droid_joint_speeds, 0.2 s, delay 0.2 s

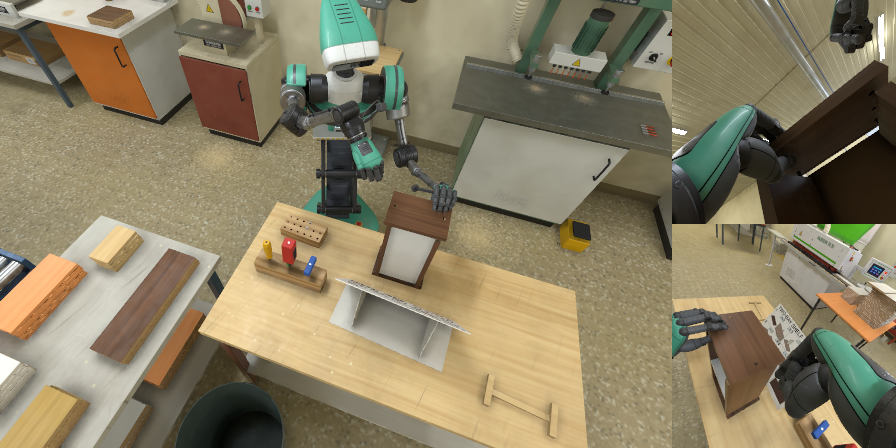R joints 101 -1 -44 49 56 -81 29, 639 80 451, 1 32 -95, 94 31 11, 0, tips 21 44 81, 17 48 125, 6 44 74, -10 40 66, -22 39 60. L joints 36 12 11 80 -50 35 68, 691 277 349, 94 -33 0, 3 7 -100, 9, tips 16 -32 124, 21 -57 125, 4 -57 125, -12 -55 121, -26 -54 108. Torso joints 265. Base. Camera 1395 -100 1209, -60 4 -80, 3 100 3

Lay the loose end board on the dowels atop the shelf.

[0.01, -0.01, 0.00, -0.03, 0.00, 0.01, -0.01, 1.00, 0.000, 0.000, 0.000, 0.000, 0.000, 0.000, 0.000, 0.000, 0.000, 0.000, 0.000, 0.000, 0.000, 0.000, 0.000, -0.02, 0.08, -0.09, -0.03, 0.22, -0.03, -0.15, 1.00, 0.000, 0.000, 0.000, 0.000, 0.000, 0.000, 0.000, 0.000, 0.000, 0.000, 0.000, 0.000, 0.000, 0.000, 0.000, -0.001, 0.000, 0.000, 0.00]
